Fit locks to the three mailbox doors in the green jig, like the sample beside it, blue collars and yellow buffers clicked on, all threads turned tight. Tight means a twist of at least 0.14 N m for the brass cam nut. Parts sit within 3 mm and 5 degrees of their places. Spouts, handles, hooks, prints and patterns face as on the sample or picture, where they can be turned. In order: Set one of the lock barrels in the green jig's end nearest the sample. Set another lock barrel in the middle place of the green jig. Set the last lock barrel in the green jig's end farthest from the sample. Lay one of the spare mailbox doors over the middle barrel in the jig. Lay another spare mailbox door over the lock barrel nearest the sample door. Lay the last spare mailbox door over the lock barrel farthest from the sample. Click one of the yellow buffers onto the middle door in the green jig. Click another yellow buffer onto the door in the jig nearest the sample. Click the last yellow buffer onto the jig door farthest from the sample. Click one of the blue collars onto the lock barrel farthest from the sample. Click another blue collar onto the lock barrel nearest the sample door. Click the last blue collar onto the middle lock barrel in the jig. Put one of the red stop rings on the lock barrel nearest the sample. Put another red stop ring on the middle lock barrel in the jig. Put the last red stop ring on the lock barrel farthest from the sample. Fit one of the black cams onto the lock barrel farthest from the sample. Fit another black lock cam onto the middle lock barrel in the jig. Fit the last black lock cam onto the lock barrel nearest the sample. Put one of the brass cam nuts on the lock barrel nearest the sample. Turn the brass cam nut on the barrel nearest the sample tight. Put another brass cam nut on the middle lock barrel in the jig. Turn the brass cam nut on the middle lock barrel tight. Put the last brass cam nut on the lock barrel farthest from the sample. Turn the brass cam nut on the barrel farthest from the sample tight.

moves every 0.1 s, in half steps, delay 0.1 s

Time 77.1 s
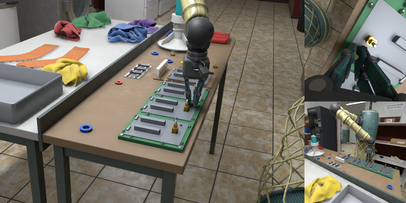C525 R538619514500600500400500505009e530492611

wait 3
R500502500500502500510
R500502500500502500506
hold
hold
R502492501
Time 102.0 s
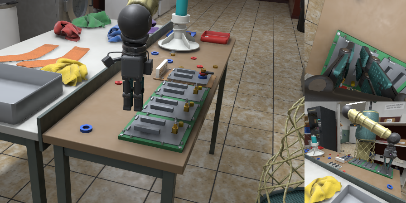C525 R488605474501600500514500599015e527498576

R399506488e507536447
R404506490e508540444
R425518492
R443522494
R468522496
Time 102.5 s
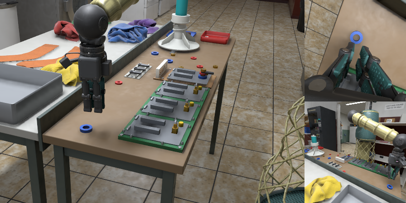C525 R462607472501600500514500599015e529508561

R489518496
R499510497
hold
R501500498
R501500498
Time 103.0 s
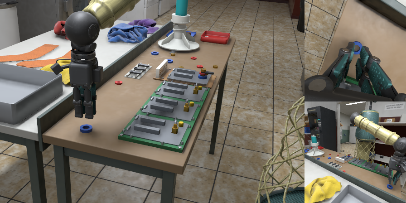C525 R457611471500600500514500599015e531512557

R501500498500500500535
hold
R499500502
hold
hold
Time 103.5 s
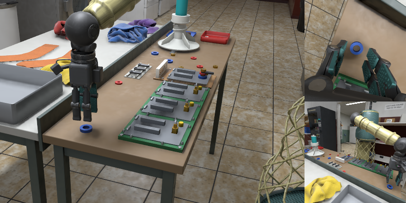C525 R457611471500600500514500599050e531512556

R502512501
R501526503
R499542502
R499548504e508536490
R499540502e508532494
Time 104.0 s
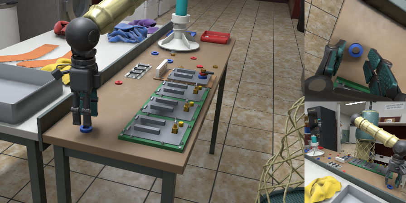C525 R457616472500600500513500599050e532515555

R500524500
hold
hold
R500500500
hold
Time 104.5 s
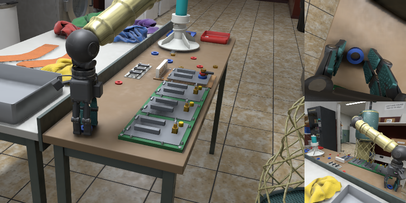C525 R457622472500600500514500599050e533520554

hold
hold
R503498499
hold
hold
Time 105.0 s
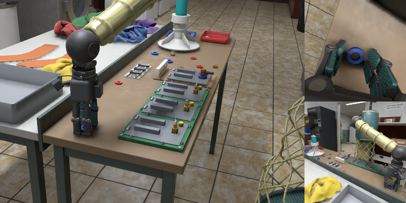C525 R457622472500600500514500599050e533520554

hold
R500500500500500500460
R500500500500500500460
R501498498500500500460
R503500499500500500490
R502492501500500500490
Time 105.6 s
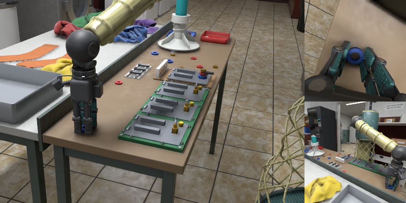C525 R457622472500600500514500599033e533520554

R500480500500500500490
R504458499500496500500
R513436500500490500500
R534428500500482500500e484444548
R564432498500474500500e483442553
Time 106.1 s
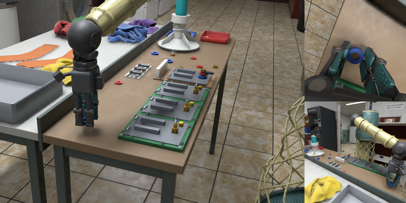C525 R458614472500600500510500600033e531513557

R585452496501470498500e490446558
R599474494501468498500e491462546
R605494494501468498500e494472536
R607500493501470498500e495474528
R609500496501470498500e498478525
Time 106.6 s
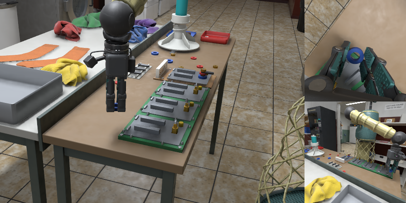C525 R481603470499600500482500598033e528500571

R609502496501468496500e499486516
R603500494501470496500e499488508
R599504494501472498500e500488506
R586506495501476498500e500494500
R571510496501480498500e500502500
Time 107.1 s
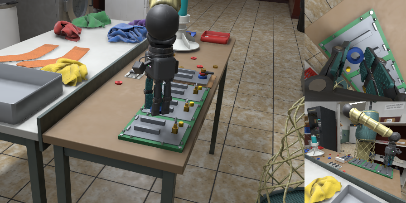C525 R510603469499600500456500590033e527495576

R549518497501488498500e501504498
R525516500e500506494
R511510497500498500500
R503504497
hold
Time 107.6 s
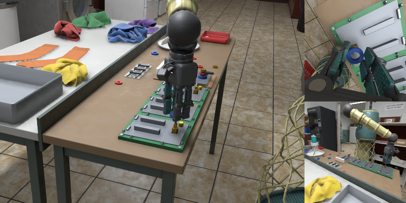C525 R521606468500600500447500585033e527495574

hold
hold
hold
R499500502
hold
R499500502
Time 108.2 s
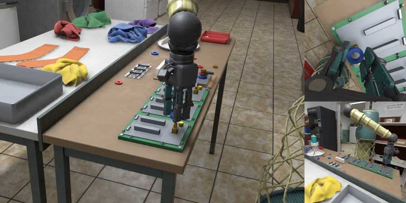C525 R521607468500600500447500585033e527495574

hold
hold
R502508501
R502518501
R500530500
R500534500
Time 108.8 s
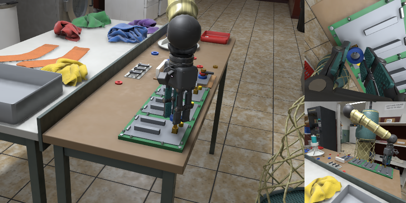C525 R521610468500600500447500585033e527496574

R503530499e501524498
R501522498e501520498
R500518500
R502516501
R502518501500500500500
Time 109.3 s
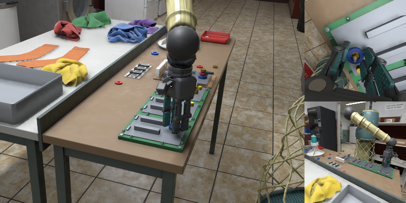C525 R521617468500600500447500585033e528501573

R500512500
R500506500
hold
hold
R500508500
R502514501
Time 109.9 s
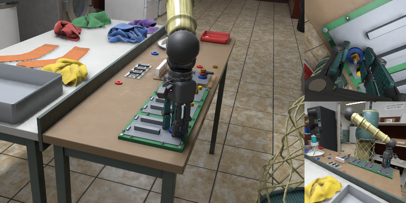C525 R521619468500600500447500585033e528502572

R502516501
R502520501
hold
R500518500
R502510501
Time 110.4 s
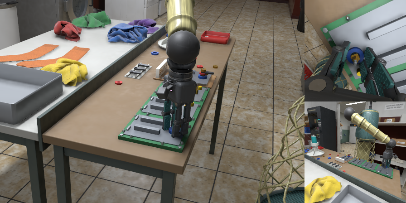C525 R521619468499600500447500585033e528502572

R502502501e500508506
R502496501e499506508
R502494501e499496502
R499492502e499494502
hold
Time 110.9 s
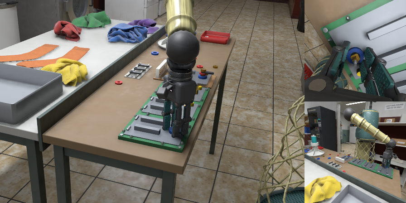C525 R521619468500600500447500585033e528503572

hold
hold
R502502501
R502504501
hold
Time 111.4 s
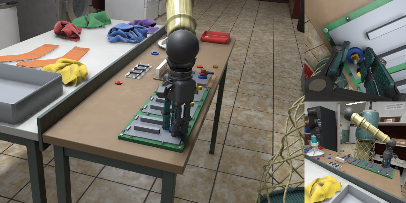C525 R521619468500600500447500585033e528502573

hold
hold
R499500502500500500510
R499500502500500500508
hold
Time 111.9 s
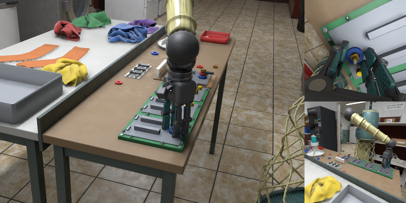C525 R521619469500600500447500585043e528503573

R503498497
R501492496
R501480498
R499462508
R499444523e496464532
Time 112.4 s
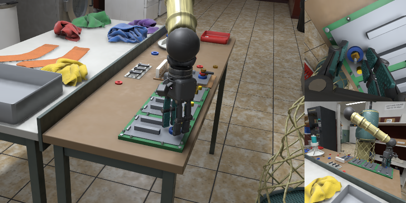C525 R521616468500600500447500585041e528501573

R497444547
R495462578e498468582
R493482599e501480593
R493494605e506484599
R493498605e509486594
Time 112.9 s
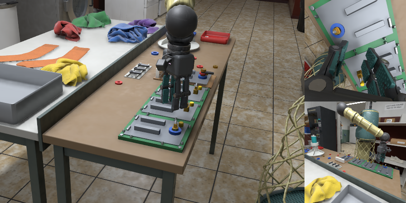C525 R520606487499600500447500585041e527492590

R495500606e514492599
R492498607e518490599
R492502607e521492595
R493500605e526492595
R494498603e530492594
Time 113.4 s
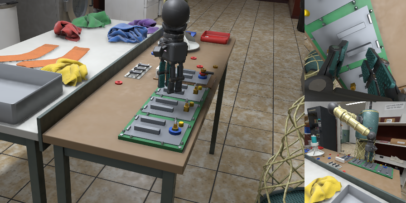C525 R518606517500600499447500585041e532489617

R494500603e533494591
R493500605e536492588
R493500605e541496587
R494500603e544498584
R494498601e548502583
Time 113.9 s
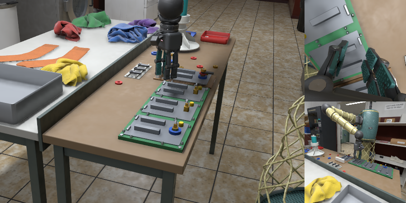C525 R516606546500600499447500585041e542487643

R494498603e553502583
R493500605e555500581
R494500603e559504578
R495500604e562502575
R495500604e565508572
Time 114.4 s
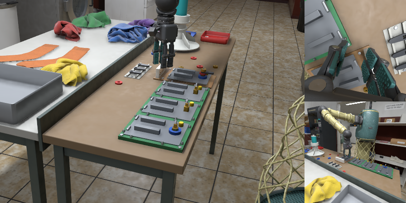C525 R514606575500600499447500585041e557488667

R492496602e566508568
R493500605e567512564
R494498603e569510560
R494500603e567514553
R494500603e569518552
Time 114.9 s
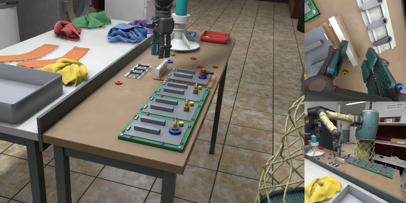C525 R513606604500600499447500585041e576490686

R494498603
R493498605
R493500605
R492498602
R494500603
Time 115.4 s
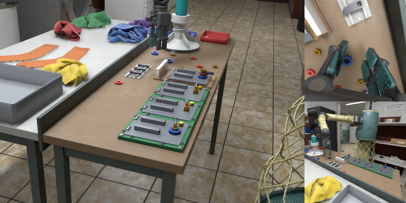C525 R511606633500600499447501585041e595495698

R494502601
R494504595
R495510580
R496518562
R498520537
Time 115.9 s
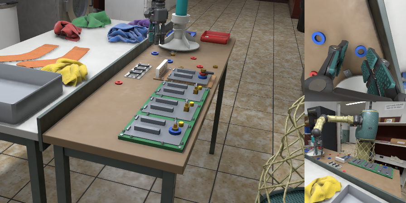C525 R509608659500600499447501585041e608500705

R499516516
R501510503
hold
hold
hold
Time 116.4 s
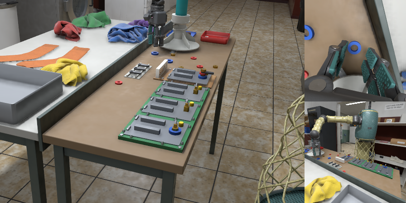C525 R509612664500600499447501585041e608500705

R501496492
R501498492502500501509
R502510492
R504524495500500500500
R503538497
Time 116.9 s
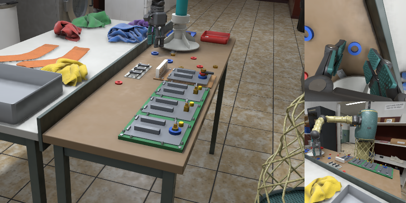C525 R508613663500600500447500585050e608500705

R501546496
R503538499
R504524499
R504512499
hold
